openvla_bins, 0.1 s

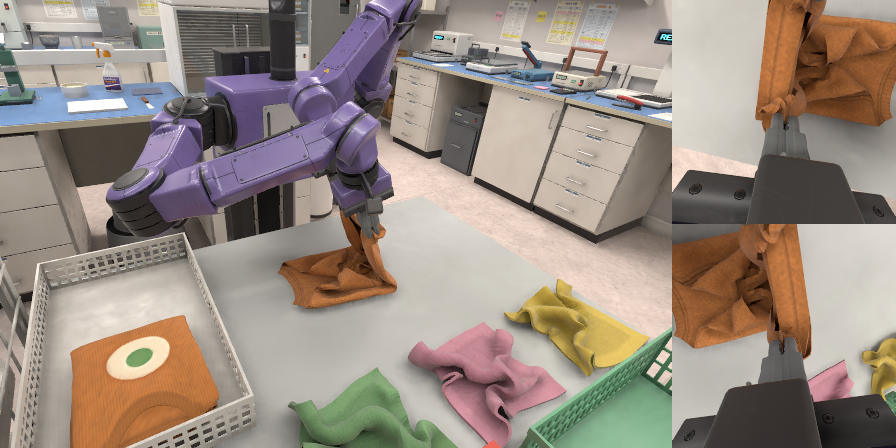R 64 7 725, 20 69 70, 90 -41 15, 4. L 16 -57 827, 29 83 47, -90 41 -15, 3. Base. Camera 1319, 5 -86 -51

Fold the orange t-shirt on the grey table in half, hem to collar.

134 126 131 128 125 127 14 132 127 131 128 125 125 15 128 128 124
